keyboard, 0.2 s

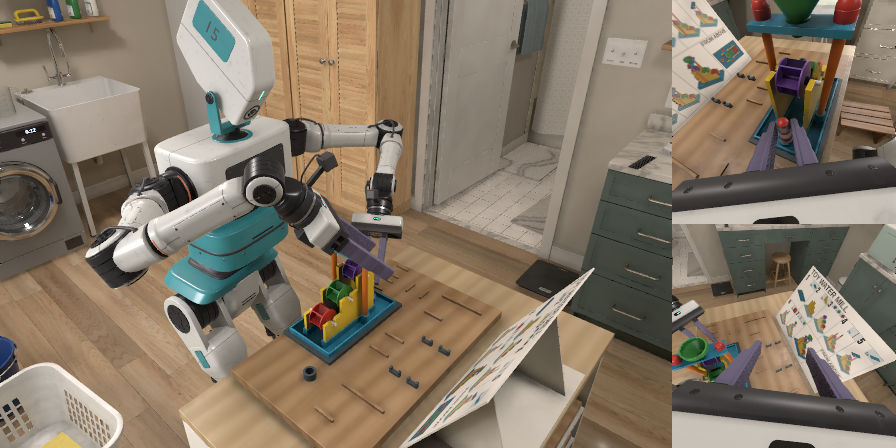R 56 504 732, 68 70 20, 29 0 -96, 80. L 62 741 985, -18 64 -75, -98 -1 22, 25. Camera 832, -2 51 86, 100 3 0

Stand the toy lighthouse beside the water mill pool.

L> a1 f1 z13
